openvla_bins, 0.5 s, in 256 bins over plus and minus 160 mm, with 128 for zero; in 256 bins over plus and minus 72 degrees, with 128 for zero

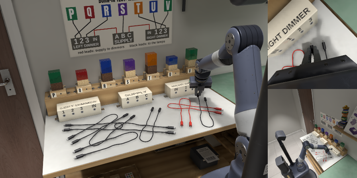R 362 25 1243, 9 63 77, 99 0 -12, 11. Base. Camera 621, -5 -90 -43

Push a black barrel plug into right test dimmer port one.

100 118 136 126 92 110 0 128 128 128
